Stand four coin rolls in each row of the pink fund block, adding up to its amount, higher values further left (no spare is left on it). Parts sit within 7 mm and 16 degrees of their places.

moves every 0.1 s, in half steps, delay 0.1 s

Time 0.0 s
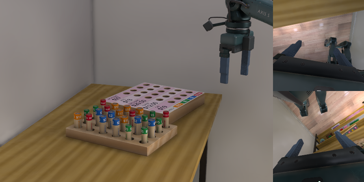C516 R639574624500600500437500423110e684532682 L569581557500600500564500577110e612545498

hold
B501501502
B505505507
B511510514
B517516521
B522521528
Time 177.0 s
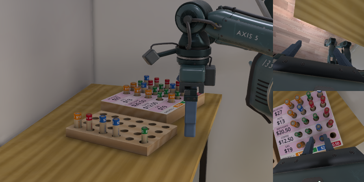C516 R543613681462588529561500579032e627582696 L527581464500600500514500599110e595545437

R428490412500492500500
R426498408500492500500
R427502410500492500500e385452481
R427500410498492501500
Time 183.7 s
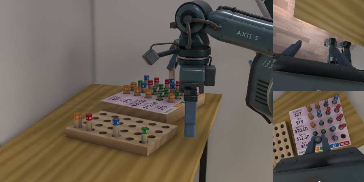C516 R536602675460588527557501582020e618577696 L527581464500600500514499599110e595545437

R569502588502508499500e582546486
R566510583502508499500e574546482
R548532559e561540481
R527552532e542526483
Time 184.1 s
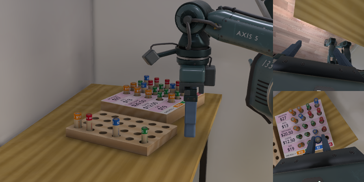C516 R552604694462588530562500579020e640589693 L527581464500600500514500599110e595545437

R510550513
R502536503
R500518500
hold
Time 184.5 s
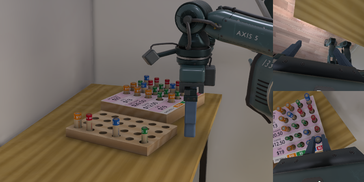C516 R554614697463588530562500579020e644591691 L527581464500600500514500599110e595545437

hold
hold
R503514498
R502528496
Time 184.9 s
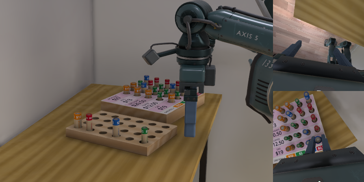C516 R554615697462588530562500579020e645591691 L527581464500600500514500599110e595545437

R503536498
R502534499
R502540499
R502546499e511506494
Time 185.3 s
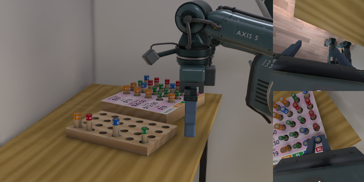C516 R554622697462588530562500579020e647592690 L527581464500600500514500599110e595545437

R502540499e506506495
R500526500e503504498
R500512500
hold
